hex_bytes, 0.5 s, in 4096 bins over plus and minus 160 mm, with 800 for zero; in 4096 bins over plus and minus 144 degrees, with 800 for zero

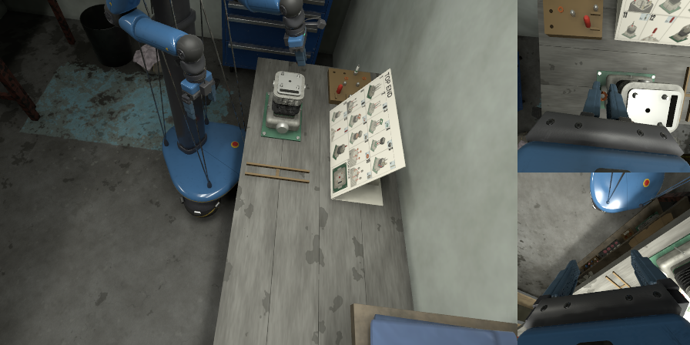R -126 853 763, 8 99 -6, 60 0 80, 94. L 229 829 995, 34 94 -5, -21 2 -98, 16. Base. Camera 1046, 7 86 51, 100 -8 0

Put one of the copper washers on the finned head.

800800800800800800000635AFD6A4792805902FF5800800800
